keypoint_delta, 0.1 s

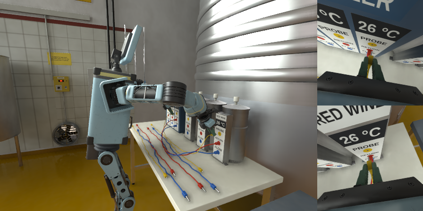R 350 347 913, 52 83 20, 35 1 -94, 13. L 138 347 1468, 51 83 21, 38 0 -93, 13. Base. Camera 546, 0 18 98, 100 -1 0

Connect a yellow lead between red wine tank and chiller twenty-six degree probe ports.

R513499504504502485495502509 L511501507496500512505500489 B500500500
